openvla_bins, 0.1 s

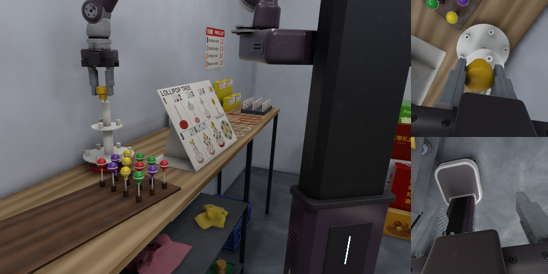R 500 -260 1214, -2 96 28, 98 -4 22, 94. L -311 -138 919, -2 96 27, -100 -4 7, 36. Base. Camera 401, 3 -96 -28

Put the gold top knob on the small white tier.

128 128 128 128 128 128 255 125 125 140 127 122 126 71 128 128 128
